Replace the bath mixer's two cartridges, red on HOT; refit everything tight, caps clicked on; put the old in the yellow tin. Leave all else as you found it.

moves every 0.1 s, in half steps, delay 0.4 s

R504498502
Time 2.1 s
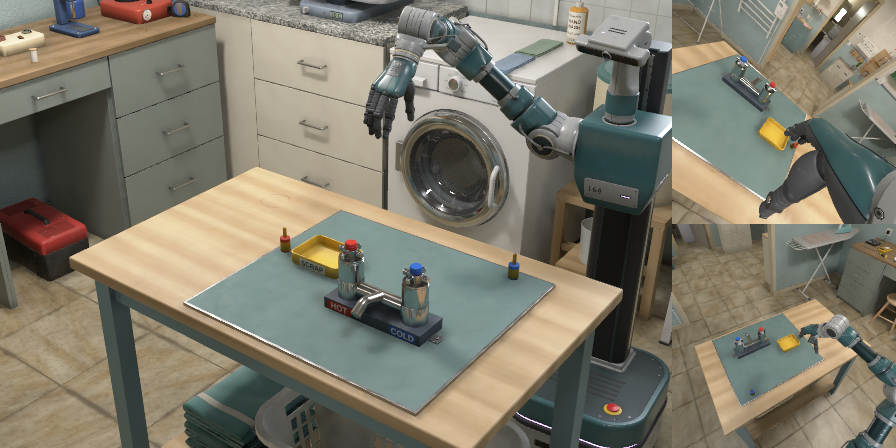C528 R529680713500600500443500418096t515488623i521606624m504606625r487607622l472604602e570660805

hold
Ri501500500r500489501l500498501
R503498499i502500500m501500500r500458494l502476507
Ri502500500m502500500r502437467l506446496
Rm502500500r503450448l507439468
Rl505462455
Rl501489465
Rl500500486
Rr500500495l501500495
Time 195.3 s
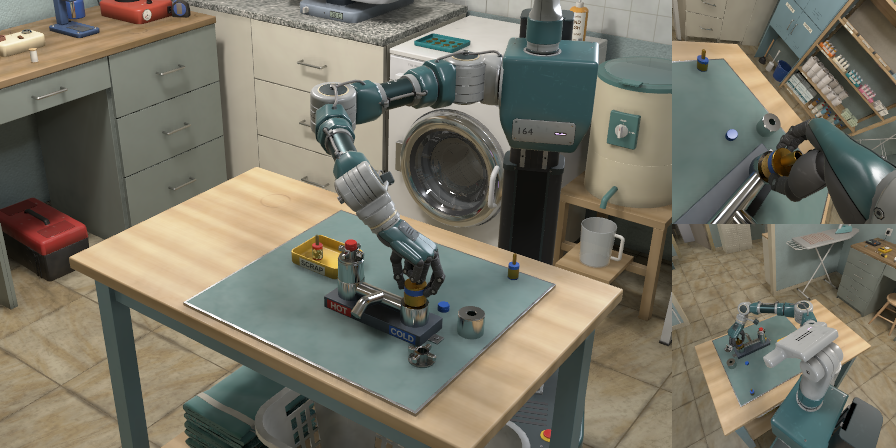C528 R533720610499600500599501486034t516522624i524571626m507572626r490543556l478542551e498664690

R502496501499380502500e599486425
R504498500502402501500e582480448
R504498500502432501500e556474464
R504496502502460501500
R504496502502476501500
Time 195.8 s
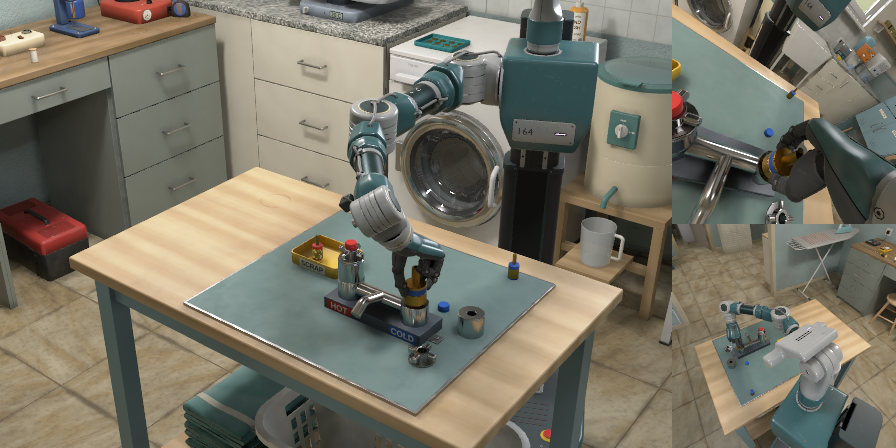C528 R532719610500600498563501577034t515523624i524571626m507572626r490543556l478542551e520663669

R505498503
R505498503499496502500t500517496m499489496
Rt501519496m499488496
Rt501517496m500489496
Rt501520495m500488496
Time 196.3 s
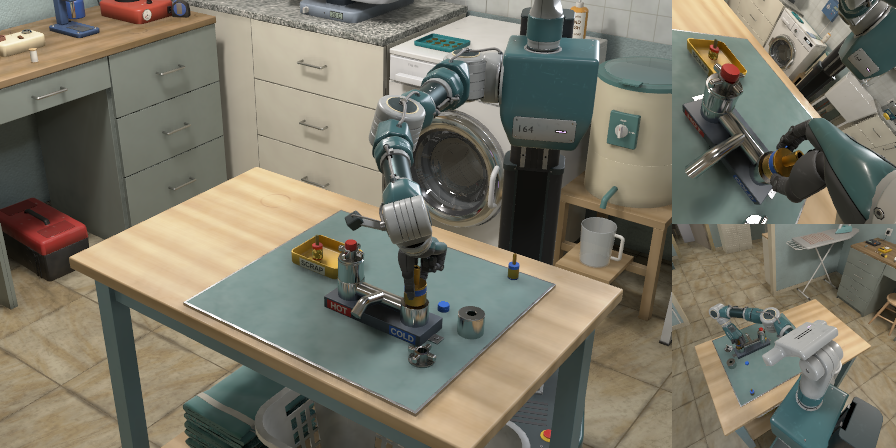C528 R532719610500600500532500595034t514523624i524571626m507572626r490543556l478542551e527660664

R504498502500502500500t501513498i499493499m500492498
R504498502500506500500t500503500i500498500m499498500
R504498502500514500500t500499500i500501500m499501500
R504498502500526500500t500499500i500501500m500501500
R504498502500544500500t500498500i500502500m500502500
R503498504500572500500t500497500i500502500m500502500
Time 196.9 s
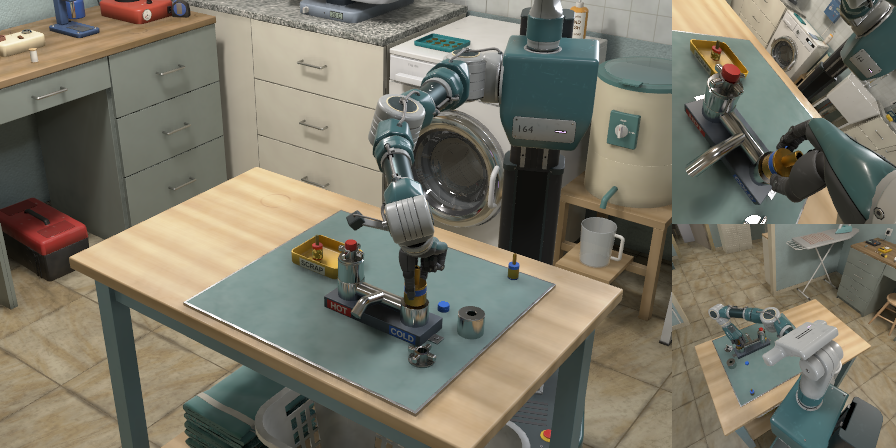C528 R532719610500600500531500595035t515522624i524571626m507572626r490543556l478542551e527659664

R503498504500598500500t500495500i499506499m500505499r500499502l500499501
R502498505501612498500i499506499m500504499r500497503l500500503
R503496504501616498500i499504499r500499505l500499504
R503496504500616500500t501499500i500501500r500499503l501497504
R504498502500616500500r500500502l501498505
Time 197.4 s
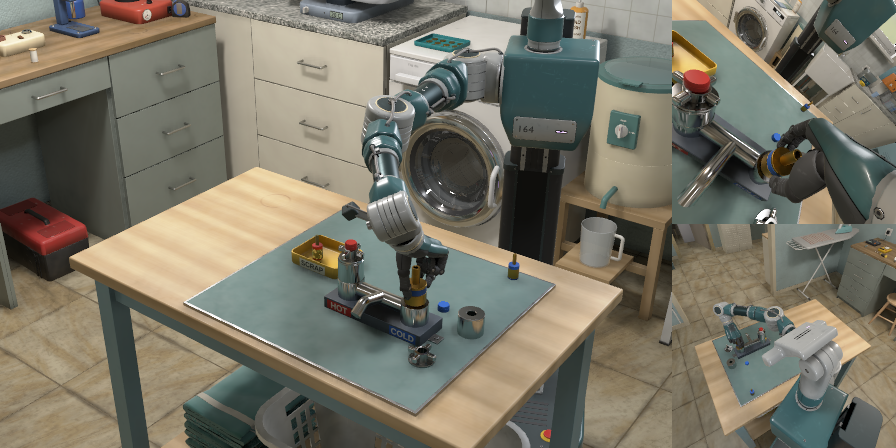C528 R533719610499600500565501576041t514519624i525574626m506576626r490543556l478542551e522661667

R504498502500614500500m500499500r500499505
R504498502501612498500i500499500
R504498502498604499500l500500502
R504500502498598499500r500500502
R506500501498584499500
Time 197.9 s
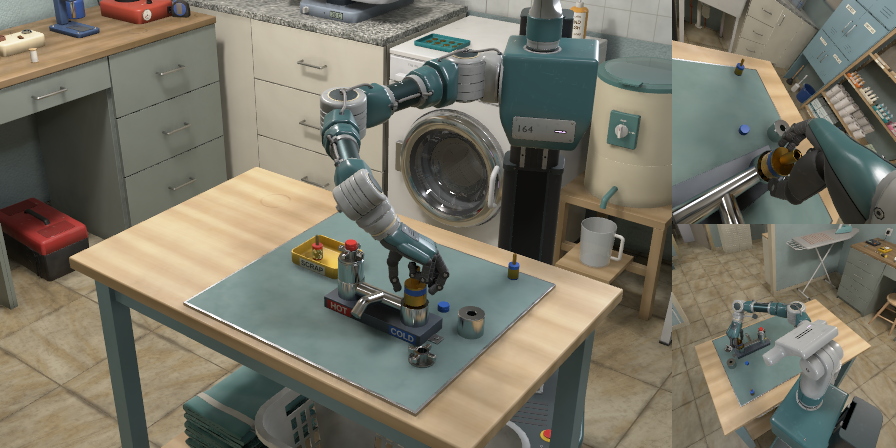C528 R533719610499600500598501478049t515515624i524579625m506579625r490541562l479539558e498663692

R506500501500572500500e499418517
R504500500500564500500e528350487
R500496500500564500500e535360481
R496496505502568501500e524416491
R497500507502566501500e505486498
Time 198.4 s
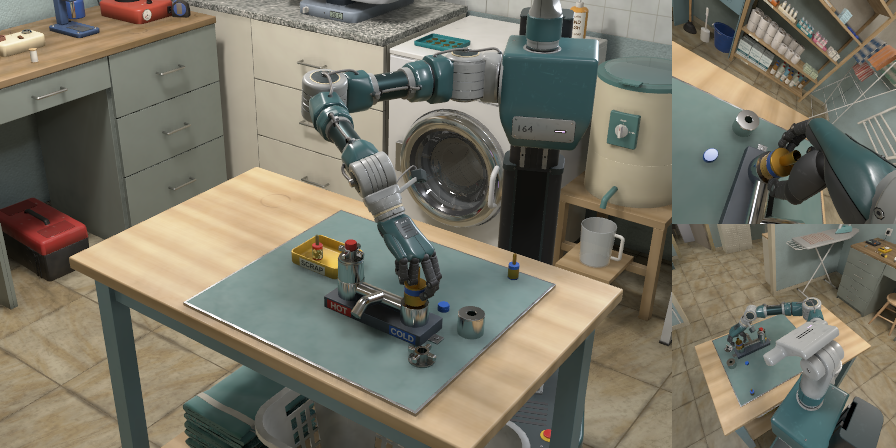C528 R533719610500600500559500419048t515515624i524578625m506578625r490540566l478539560e491659704

R500502504500562500500e493528497
R500502500500566500500e493540490
R503500499500584500500e505542471
R503500499502602501500
R504498500499614502500
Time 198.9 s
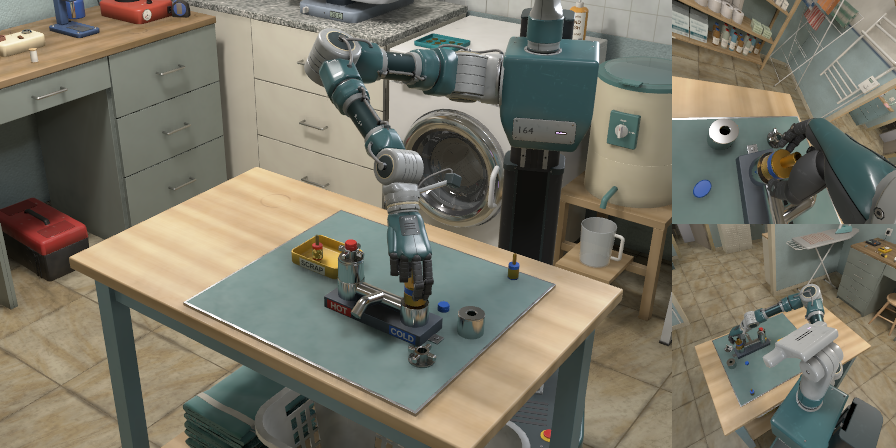C528 R533719610500600500506500400048t515515624i524578625m506578625r490540566l478539560e495639702

R504498500499616502500e555494420
R504500502502616501500
R501498503502614501500
R501500503502614501500e570506425
R503500504502616501500t500503500i500497500m500497500
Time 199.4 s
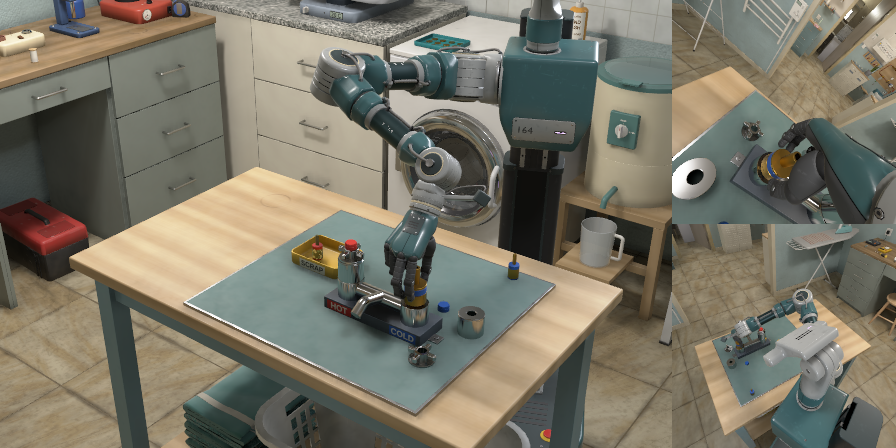C528 R533719610500600500436500423048t515515624i524578625m506578625r490540566l478539560e498645694

R503498504503616499500t500505500i500495500m500495500e569516437
R503500504503612499500m500495500
R502498501502600501500t500504500i500496500m500495500e557512458
R503500504502580501500t500504500i500496500m500495500
Rt500499500i500496500m500501500
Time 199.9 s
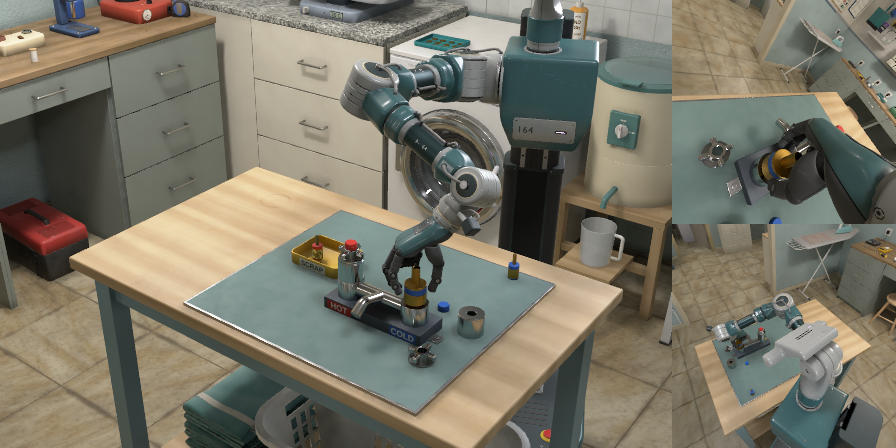C528 R533719609500600499401500510045t515516624i524577625m506576625r490540566l478539560e514645675

R503498504500496500500t500501500i499500500m500498499
R504498502498442499500t501510498i499497499m500495498r500500498l500500498
R502498501498404499500t502518496i499493498m500491497r500500497l501500497
R502498501500384500500t502518496i499491498m500491497
R502498501499380502500t501518496m500491498r500500497l501501497e442472553
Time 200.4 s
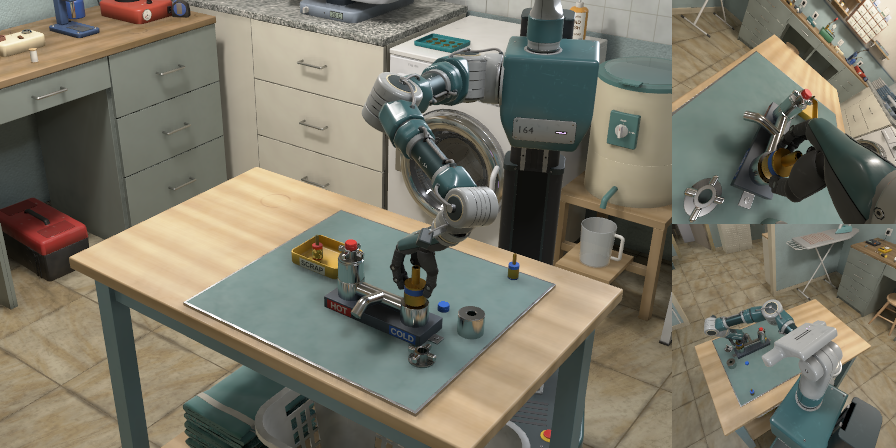C528 R532719610500600500427500568038t514519624i524572625m506573626r490540566l478539560e524649666

R503498499497380501500t501520495i499490498m500490497r500500497
R503498499498382499500i499491498r500500497l500500498e434482571
R503498499500382500500m500491497r500500497l500500498
R502498501500380500500l500500498e435498582
R502498501498380499500r500501497l500501498
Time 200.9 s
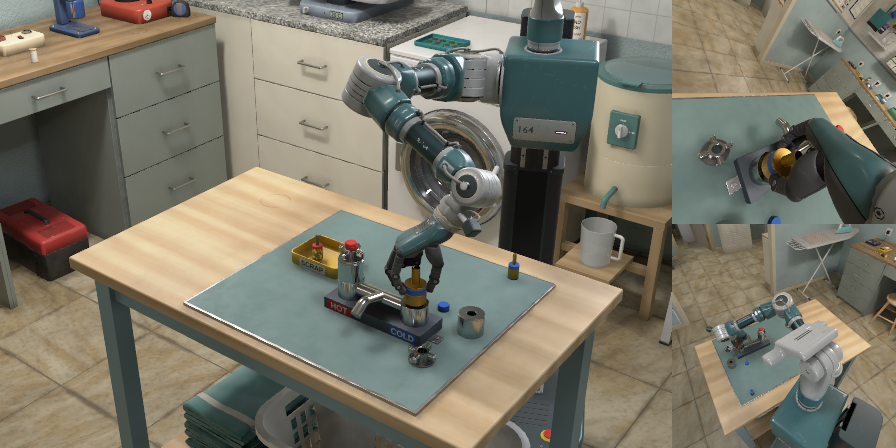C528 R533719610500600500401500489035t516522624i524571625m506571625r490540562l479540556e515644675

R502496501498384499500e448508577
R502496501498400499500
R502498501498414499500t499520495r499501499l500501498
R502498501498424499500
R502496501500428500500
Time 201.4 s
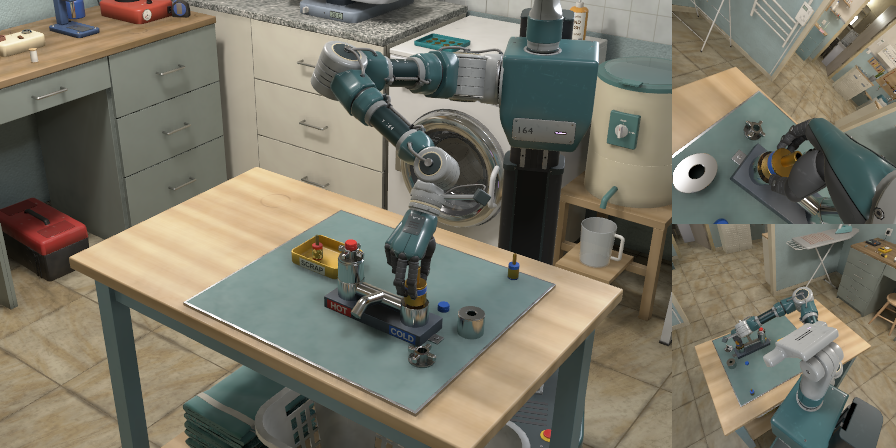C528 R533719610500600501466501406034t516522624i524571625m506571625r491541558l479540553e496642698

R502496501500430500500r500501499
R502496501498432499500e488552508
R502496501498428499500e490578498
R502496501498420499500e498590486
R502496501501412498500
